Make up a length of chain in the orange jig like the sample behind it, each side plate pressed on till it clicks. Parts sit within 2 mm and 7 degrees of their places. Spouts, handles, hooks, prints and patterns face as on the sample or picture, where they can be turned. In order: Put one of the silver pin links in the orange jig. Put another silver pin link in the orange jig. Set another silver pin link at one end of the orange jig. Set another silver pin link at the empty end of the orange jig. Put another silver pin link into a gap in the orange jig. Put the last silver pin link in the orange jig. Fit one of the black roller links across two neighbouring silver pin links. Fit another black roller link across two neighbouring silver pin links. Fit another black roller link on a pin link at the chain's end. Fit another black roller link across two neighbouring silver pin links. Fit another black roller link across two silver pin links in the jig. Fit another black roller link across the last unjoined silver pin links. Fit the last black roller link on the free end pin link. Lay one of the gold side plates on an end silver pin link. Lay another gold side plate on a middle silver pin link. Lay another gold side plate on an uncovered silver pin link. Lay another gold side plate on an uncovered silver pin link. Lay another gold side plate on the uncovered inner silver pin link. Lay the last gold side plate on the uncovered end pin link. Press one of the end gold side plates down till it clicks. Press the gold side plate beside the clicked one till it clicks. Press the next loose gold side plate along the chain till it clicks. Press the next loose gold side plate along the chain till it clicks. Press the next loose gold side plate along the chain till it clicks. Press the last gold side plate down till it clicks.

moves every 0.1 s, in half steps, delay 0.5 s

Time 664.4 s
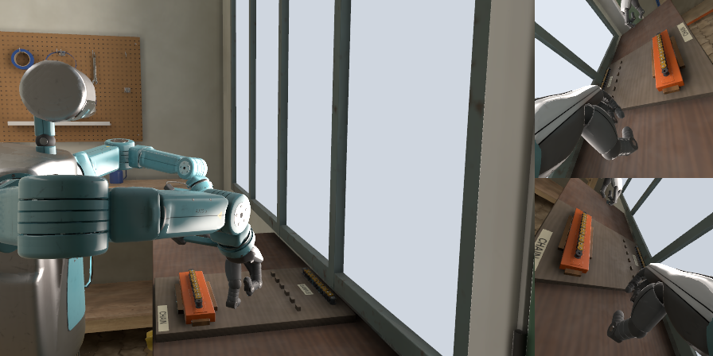C508 R486586459500600500537500593025t516519607i516575608m506544574e439527377 L459586575500600500426500567011t517472607i517434608m506457574e379530627

hold
hold
hold
hold
hold
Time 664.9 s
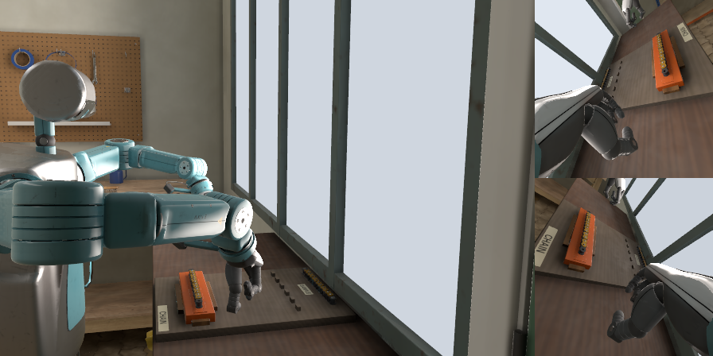C508 R486586459500600500537500593025t516519607i516575608m506544574e439527377 L459586575500600500426500567011t517472607i517434608m506457574e379530627

hold
hold
hold
hold
hold
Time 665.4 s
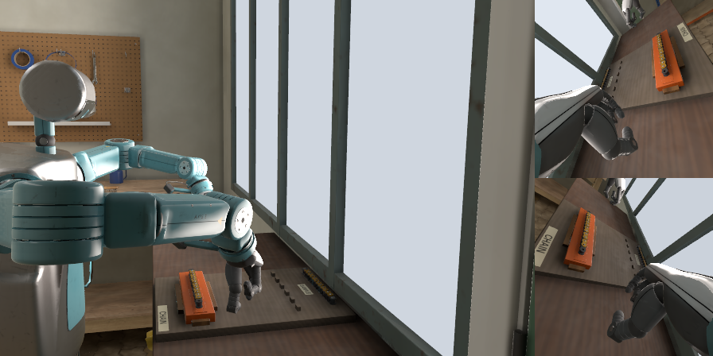C508 R486586459500600500537500593025t516519607i516575608m506544574e439527377 L459586575500600500426500567011t517472607i517434608m506457574e379530627

done
